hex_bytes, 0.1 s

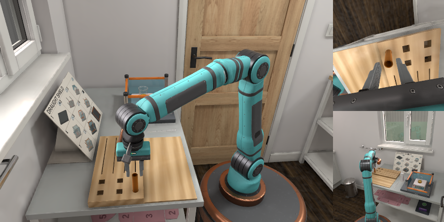R -98 649 680, 0 100 0, -99 0 -11, 35. Base. Camera 1572, 1 50 87, 100 -2 0

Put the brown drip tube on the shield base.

8047F883C800800800AD6800800800
